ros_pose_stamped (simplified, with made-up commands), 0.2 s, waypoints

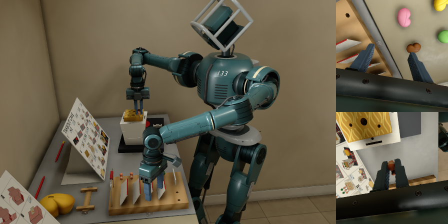R 315 -298 232, 1 1 -100, -78 63 0, 13. L 600 166 151, 0 -1 -100, 95 32 0, 68. Base. Camera 1170 904 836, -61 -70 -38, -75 66 -2
right_pose: {position: {x: 0.3153, y: -0.2980, z: 0.2324}, orientation: {x: -0.430, y: 0.903, z: 0.001, w: 0.004}}
right_gripper: {position: 0.0126}
left_pose: {position: {x: 0.6000, y: 0.1661, z: 0.1511}, orientation: {x: 0.583, y: 0.812, z: -0.003, w: 0.002}}
left_gripper: {position: 0.0680}
base: {forward: 0.0000, left: 0.0000, turn_left: 0.000}

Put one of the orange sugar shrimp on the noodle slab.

right_pose: {position: {x: 0.2843, y: -0.3410, z: 0.2414}, orientation: {x: -0.422, y: 0.907, z: 0.003, w: -0.001}}
right_gripper: {position: 0.0116}
left_pose: {position: {x: 0.5999, y: 0.1661, z: 0.1512}, orientation: {x: 0.583, y: 0.812, z: -0.002, w: 0.002}}
base: {forward: -0.0002, left: -0.0001, turn_left: 0.000}
